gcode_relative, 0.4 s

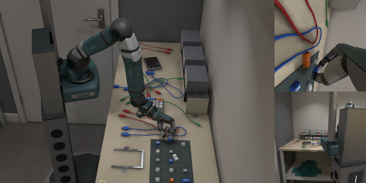R 424 -383 35, 3 -79 -62, 100 4 0, 5, tips 15 32 125, 16 60 126, 6 44 69. Base. Camera -10 -1475 1184, 19 78 -60, 97 -24 0

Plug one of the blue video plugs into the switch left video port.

G91 G1 X10.6 Y-19.0 Z1.0 A0.0 B0.1 C-0.6 S0.0
